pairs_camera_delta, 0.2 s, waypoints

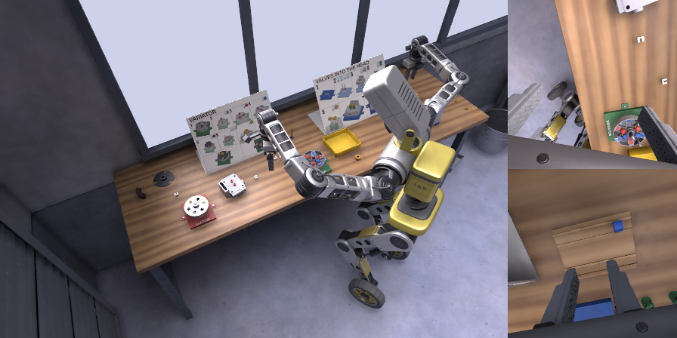R 841 -493 1932, 9 64 76, 91 -36 20, 33. L 68 -50 1448, 9 64 77, -1 -77 64, 110. Base. Camera 1371, -9 -63 -77

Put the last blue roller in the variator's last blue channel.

R: position x=+25 y=-22 z=+29 rotation rx=+0.4 ry=+0.1 rz=-0.4 | L: position x=+0 y=+0 z=+0 | base forward=+0 left=+0 turn_left=+0.0
